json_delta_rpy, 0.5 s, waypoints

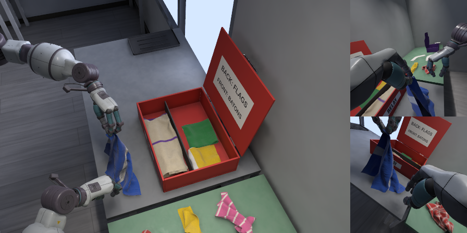R 745 -136 141, 8 16 -98, 98 19 11, 20, tips 22 38 153, 30 78 154, 6 78 154. L 819 57 269, -7 -51 -86, -58 72 -38, 0, tips 22 -51 151, 30 -69 154, 6 -71 152. Base. Camera 838 -705 1254, 20 59 -78, 95 -32 0

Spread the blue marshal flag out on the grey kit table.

{"right": {"position": {"x": -0.3, "y": -0.2, "z": 0.0}, "rotation": {"roll": -0.3, "pitch": -0.8, "yaw": -0.1}, "thumb": {"thumb_x": 0.0, "thumb_y": 0.1, "thumb_z": 0.0}, "index": {"index_x": 0.0, "index_y": -0.2, "index_z": 0.1}, "middle": {"middle_x": 0.0, "middle_y": 0.1, "middle_z": 0.0}}, "left": {"position": {"x": 5.2, "y": -2.3, "z": 61.2}, "rotation": {"roll": -3.6, "pitch": 5.6, "yaw": 9.0}, "thumb": {"thumb_x": 1.1, "thumb_y": -8.4, "thumb_z": -3.0}, "index": {"index_x": -0.5, "index_y": 6.2, "index_z": -2.4}, "middle": {"middle_x": 0.1, "middle_y": 0.2, "middle_z": 0.0}}, "base": {"forward": 0.2, "left": 0.2, "turn_left": 0.0}}
